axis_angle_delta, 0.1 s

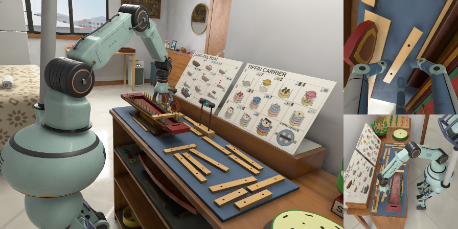R 496 293 60, 0 0 -100, -99 16 0, 48, tips 0 -32 146, 27 16 146, -27 16 146. Base. Camera -144 -860 501, 49 80 -34, 86 -50 7

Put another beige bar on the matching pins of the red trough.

position: -0.1 -0.1 -0.7; rotation: 0.00 0.00 1.00 0.5; thumb: 0.0 0.0 0.0; index: 0.0 0.0 0.0; middle: 0.0 0.0 0.0
